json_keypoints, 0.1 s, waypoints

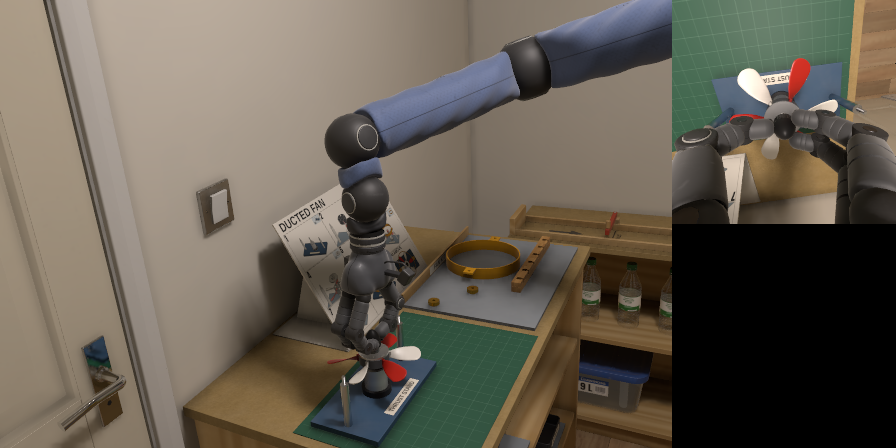R 758 -74 111, 1 5 -100, 28 96 5, 17, tips 0 -22 158, 15 18 160, -15 17 159. Base. Camera 359 820 705, 42 -84 -35, -91 -41 -10
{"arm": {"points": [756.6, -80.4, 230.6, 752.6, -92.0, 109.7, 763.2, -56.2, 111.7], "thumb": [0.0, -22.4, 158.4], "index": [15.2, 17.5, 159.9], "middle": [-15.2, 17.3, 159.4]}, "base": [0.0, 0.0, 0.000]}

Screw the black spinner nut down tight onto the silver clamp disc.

{"arm": {"points": [754.7, -80.0, 229.8, 752.0, -84.8, 109.4, 763.6, -64.9, 110.5], "thumb": [0.0, -16.3, 155.5], "index": [15.2, 10.5, 157.0], "middle": [-15.2, 12.0, 157.5]}}
